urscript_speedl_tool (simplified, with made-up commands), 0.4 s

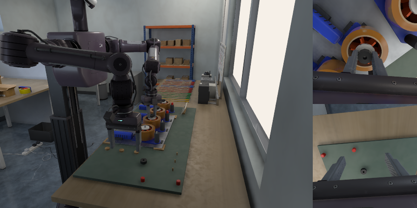R -112 372 638, 0 100 0, -97 0 23, 84. L -31 456 1133, 0 100 -1, 90 0 43, 29. Base. Camera 551, 0 32 95, 100 1 0

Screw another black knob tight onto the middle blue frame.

right: speedl(in_tool([0.000, 0.000, 0.000, 0.00, 0.00, 0.00]), a=5)
right: rq_move(59)
left: speedl(in_tool([0.000, 0.000, 0.001, 0.00, 0.00, 0.48]), a=5)
left: rq_move(210)
set_base([0.000, 0.000, 0.000])
